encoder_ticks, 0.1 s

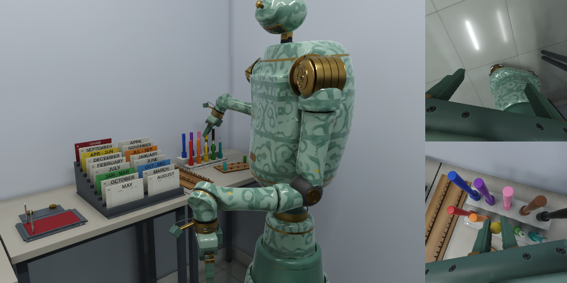R joints -38 32 61 110 80 -87 23, 210 -650 966, 44 -24 -86, -49 -87 0, 17. L joints 2 -1 2 98 39 -119 38, 355 247 775, 0 0 -100, 0 -100 0, 110. Torso joints 412. Base. Camera 474 1032 1321, -17 -96 -23, -98 18 -1
1621,2414,2737,3298,2955,1054,2307,17,2076,2038,2069,3162,2496,697,2483,110,412,0,0,2048

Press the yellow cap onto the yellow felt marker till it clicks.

1620,2413,2737,3299,2955,1054,2307,0,2076,2038,2069,3161,2496,697,2483,110,412,0,0,2048
